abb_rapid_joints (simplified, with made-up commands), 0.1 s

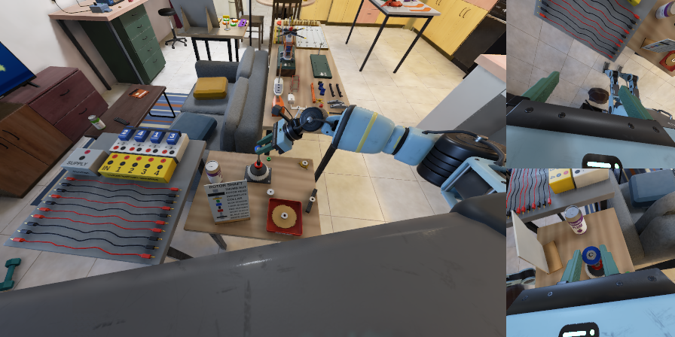R joints 90 41 -82 87 -76 42 -43, 579 -106 189, 21 71 -68, 96 -29 -1, 33. L joints 43 118 7 117 126 -100 27, 309 430 510, 0 0 -100, 0 -100 0, 110. Torso joints 432. Base. Head -9 55. Camera 171 -12 652, 56 -9 -82, -16 -99 0
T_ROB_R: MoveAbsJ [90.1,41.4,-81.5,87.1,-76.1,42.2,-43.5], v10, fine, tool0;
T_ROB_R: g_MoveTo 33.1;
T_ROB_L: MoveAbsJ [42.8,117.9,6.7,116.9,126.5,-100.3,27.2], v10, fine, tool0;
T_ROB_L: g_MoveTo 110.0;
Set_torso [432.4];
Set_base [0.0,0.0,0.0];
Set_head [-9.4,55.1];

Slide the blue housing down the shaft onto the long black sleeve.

T_ROB_R: MoveAbsJ [87.6,40.3,-81.4,84.9,-75.9,41.1,-46.2], v150, fine, tool0;
T_ROB_R: g_MoveTo 19.6;
Set_base [-0.1,-0.2,0.0];
